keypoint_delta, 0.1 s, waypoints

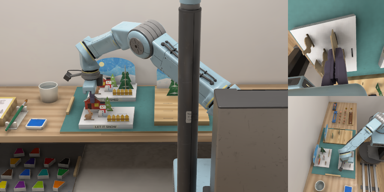R -209 762 1624, 0 100 -1, 2 0 100, 1. Camera 846, -1 42 91, 100 2 0

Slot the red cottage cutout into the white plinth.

R500511500500500504500500495
